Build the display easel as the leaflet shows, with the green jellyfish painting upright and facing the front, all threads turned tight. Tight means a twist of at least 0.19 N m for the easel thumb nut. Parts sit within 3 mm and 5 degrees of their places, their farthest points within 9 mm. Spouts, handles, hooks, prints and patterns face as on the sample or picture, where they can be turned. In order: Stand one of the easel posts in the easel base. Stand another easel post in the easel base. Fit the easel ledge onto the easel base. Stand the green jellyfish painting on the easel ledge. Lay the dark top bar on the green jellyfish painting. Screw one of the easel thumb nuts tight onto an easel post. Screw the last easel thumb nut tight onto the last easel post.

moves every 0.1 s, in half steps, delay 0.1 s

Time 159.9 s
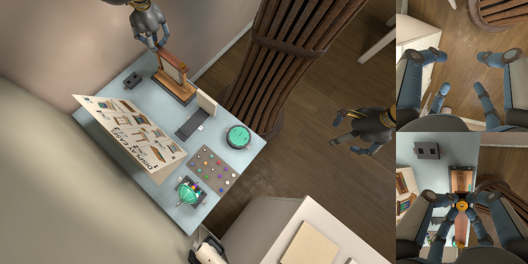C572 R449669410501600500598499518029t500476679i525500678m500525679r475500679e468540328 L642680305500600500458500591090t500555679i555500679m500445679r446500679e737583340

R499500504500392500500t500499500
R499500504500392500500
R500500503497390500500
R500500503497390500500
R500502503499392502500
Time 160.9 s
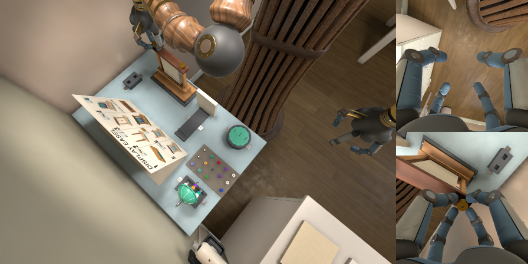C572 R449669410501600501436500577031t500475679i525500678m500525679r475500679e509585327 L642680305500600500458500591090t500555679i555500679m500445679r446500679e737583340

R499502504498392499500
R498502503498390499500
R499502502497390500500
R500500503497392500500
R499500504498392499500e548562580
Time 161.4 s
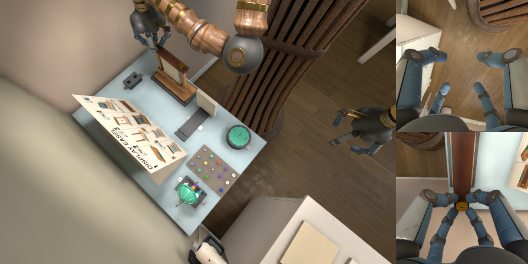C572 R449669410500600501401500484031t500475679i525500678m500525679r475500679e527608344 L642680305500600500458500591090t500555679i555500679m500445679r446500679e737583340

R499502504498392499500
R499502502497392500500
R499500502497392500500
R499500504498392499500
R499500504498392499500
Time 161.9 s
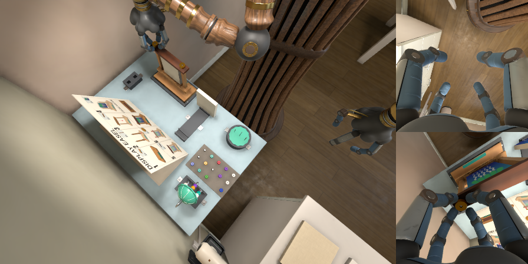C572 R449669410500600501464500407031t500475679i525500678m500525679r475500679e540623368 L642680305500600500458500591090t500555679i555500679m500445679r446500679e737583339

R500500503498392499500
R499500502498412499500
R498500503498456499500
hold
R500502503500500500500
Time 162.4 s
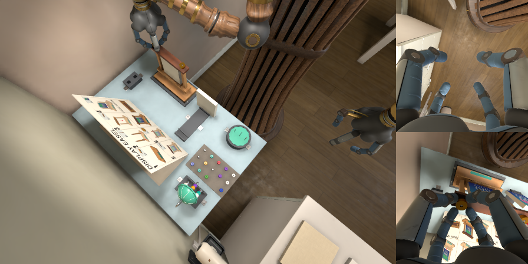C572 R449669410501600500534500406031t500475679i525500678m500525679r475500679e544629384 L642680305500600500458500591090t500555679i555500679m500445679r446500679e737583339

hold
hold
R499500504499504502500t500504500i496500500m500496500r505500500
R499500504499510502500e497494480
R499500502500518500500t500504500m500495500r505500500
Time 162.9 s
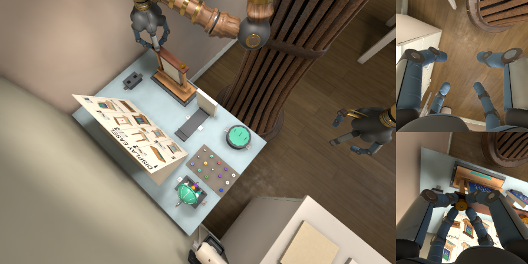C572 R449669410500600500532500405028t500476679i524500678m500524679r476500679e544629384 L642680305500600500458500591090t500555679i555500679m500445679r446500679e737583339

R499500502500530500500t500499500i496500500m500495500r501500499
R499500502500562500500t500499500i501500500m500498500r500500499
R499500502500592500500t500504498i496501497m499496497r506500497
R499500502500606500500t500508497i491501495m500492495r512500495
R500500503500610500500t500510495i487500493m500488493r515500493
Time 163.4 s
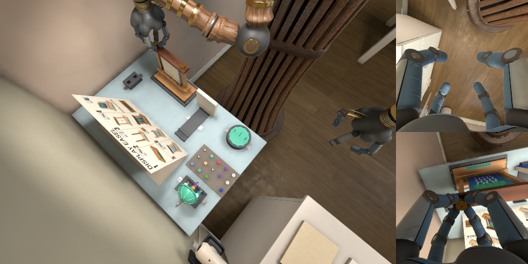C572 R449669410500600500477500403022t500478679i521500678m500520678r479500678e541625373 L642680305500600500458500591090t500555679i555500679m500445679r446500679e737583339

R500500503500610500500i488500494r513499494
R499498502500608500500t500508496m499489494
R499498502500608500500
R500498503501608498500e446428411
R500498503501610498500
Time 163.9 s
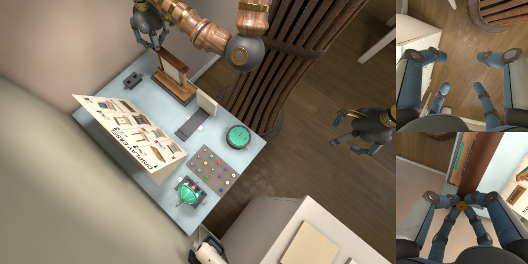C572 R449669410500600499402500481020t500479678i520500677m501519678r481501678e527608344 L642680305500600500458500591090t500555679i555500679m500445679r446500679e737583340

R500498503503610500500
R500498503503608500500
R502498501500608500500
R502498501500608500500e429410448
R500498503501610498500
